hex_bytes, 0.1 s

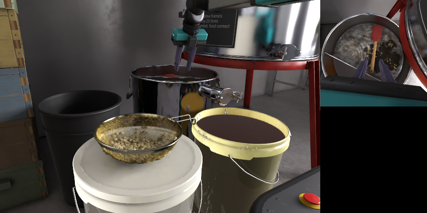R 99 166 976, -10 91 41, 97 0 25, 42. Camera 632, 0 33 94, 100 -1 0

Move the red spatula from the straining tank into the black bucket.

7E2805897800800800AC7
